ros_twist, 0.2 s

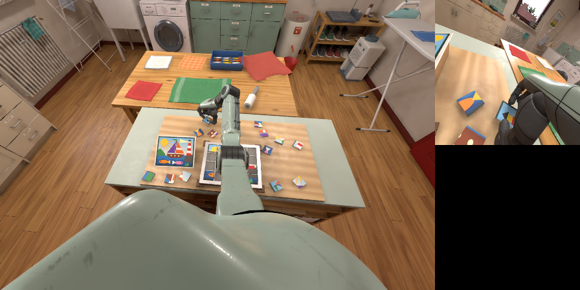R 505 579 48, -8 -1 -100, -11 99 0, 24, tips 23 26 129, 23 85 131, 8 53 78, -13 50 70. Base. Head 46 55. Camera 80 52 773, 39 41 -82, 72 -69 0

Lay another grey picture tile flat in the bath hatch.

twist: {linear: {x: 0.011, y: -0.075, z: 0.037}, angular: {x: 0.00, y: -0.02, z: -0.66}}
gripper: {position: 0.009}
thumb: {thumb_x: 0.000, thumb_y: 0.000, thumb_z: 0.000}
index: {index_x: 0.000, index_y: 0.000, index_z: 0.000}
middle: {middle_x: 0.000, middle_y: 0.000, middle_z: 0.000}
ring: {ring_x: 0.000, ring_y: 0.000, ring_z: 0.000}
cmd_vel: {linear: {x: 0.000, y: 0.000}, angular: {z: 0.00}}
head: {pan: 0.00, tilt: 0.00}
